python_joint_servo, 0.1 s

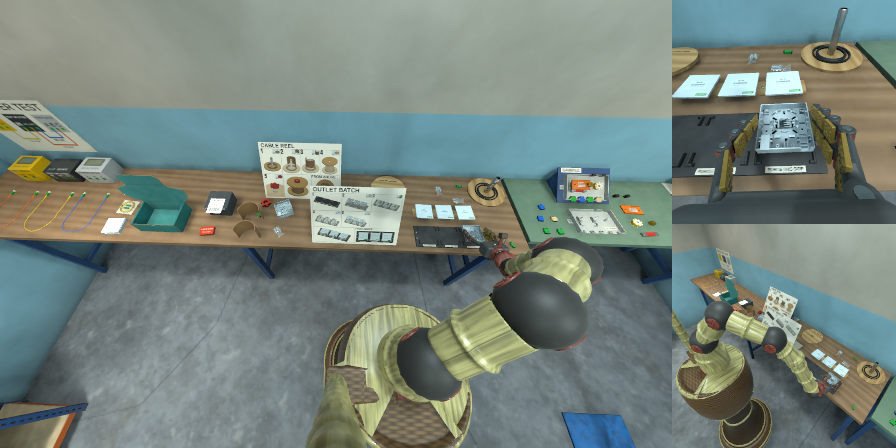R joints 57 41 61 54 106 47 28, 575 -480 905, 84 -1 -54, -1 -100 0, 85. Torso joints 402. Base. Camera 44 185 1878, 50 2 -87, 3 -100 0
arm.servo_j([0.996, 0.710, 1.069, 0.936, 1.854, 0.823, 0.481])
arm.gripper.move(0.085)
torso.move(0.402)
base.move(0.000, 0.000, 0.000)

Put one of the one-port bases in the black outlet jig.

arm.servo_j([0.995, 0.711, 1.068, 0.936, 1.852, 0.822, 0.483])
arm.gripper.move(0.076)
